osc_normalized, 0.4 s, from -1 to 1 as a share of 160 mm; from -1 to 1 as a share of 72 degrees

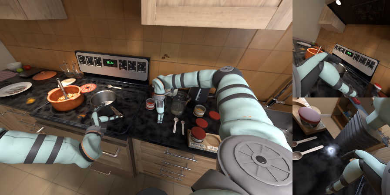R 421 -353 90, 20 -17 -97, -80 55 -26, 81, tips 13 -10 103, 18 90 104, 3 90 105. L 483 -81 207, 45 -86 -26, -89 -40 -22, 81, tips 13 11 103, 18 -88 105, 3 -89 105. Base. Camera 86 -47 578, 67 -41 -62, -51 -86 2

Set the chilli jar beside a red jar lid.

[0.376, 0.041, 0.015, -0.084, 0.065, 0.372, -1.00, 0.000, 0.000, 0.000, 0.000, 0.000, 0.000, 0.000, 0.000, 0.000, -0.002, -0.022, 0.000, 0.016, 0.014, -0.042, -1.00, 0.000, 0.000, 0.000, 0.000, 0.000, 0.000, 0.000, 0.000, 0.000, 0.000, 0.000, 0.000]
